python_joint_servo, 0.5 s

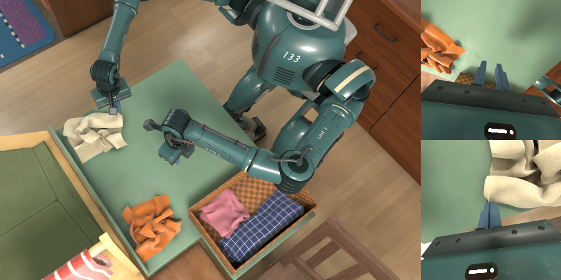R joints 100 38 -110 79 -80 78 -41, 544 -240 31, 0 0 -100, 98 -18 0, 2. L joints 99 19 -92 82 99 -93 -11, 496 52 119, -1 0 -100, -96 -26 1, 20. Torso joints 248. Base. Camera 734 437 1212, -28 -31 -91, -79 61 4
right.servo_j([1.743, 0.671, -1.926, 1.387, -1.390, 1.355, -0.720])
right.gripper.move(0.002)
left.servo_j([1.734, 0.332, -1.603, 1.437, 1.728, -1.615, -0.197])
left.gripper.move(0.020)
torso.move(0.248)
base.move(0.000, 0.000, 0.000)

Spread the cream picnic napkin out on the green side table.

right.servo_j([1.810, 0.788, -1.971, 1.661, -1.417, 1.333, -0.572])
right.gripper.move(0.000)
left.servo_j([1.735, 0.332, -1.603, 1.438, 1.728, -1.615, -0.196])
